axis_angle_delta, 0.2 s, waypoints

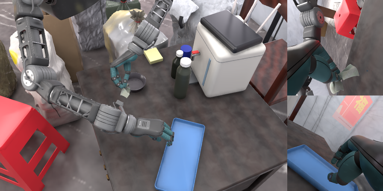R 752 -300 93, 42 24 -88, 75 46 48, 24, tips 15 28 124, 21 66 125, 4 67 125, -12 67 122. L 498 -230 140, 42 -46 -78, 75 66 1, 0, tips 11 -38 125, 17 -50 125, 5 -50 126, -12 -47 122. Base. Camera 960 -677 879, -38 49 -79, 79 62 0

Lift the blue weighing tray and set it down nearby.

right thumb: 0.0 0.0 0.0; index: 0.0 0.0 0.0; middle: 0.0 0.0 -0.1; ring: 0.0 0.0 0.0
left gripper: 0.0; thumb: 0.7 -2.6 -1.0; index: 0.2 1.6 -0.7; middle: 0.0 0.9 -0.5; ring: 0.0 -0.1 0.0
base: 0.0 0.0 0.0
